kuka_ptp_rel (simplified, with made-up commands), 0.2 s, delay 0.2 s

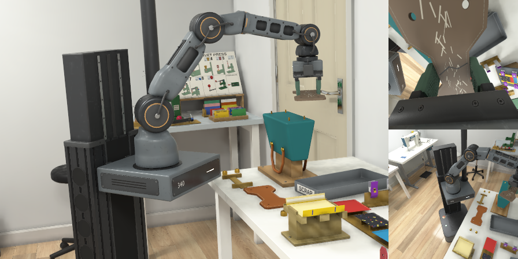R joints -46 30 73 0 77 111, 424 378 312, 1 0 -100, 91 42 1, 55. Torso joints 502. Base. Camera 1114 -1376 543, -54 82 -18, 84 54 -6

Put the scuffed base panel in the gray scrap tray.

PTP_REL {A1 3.33, A2 5.17, A3 -2.29, A4 0.09, A5 -2.90, A6 5.38}
GRIP(49.3)
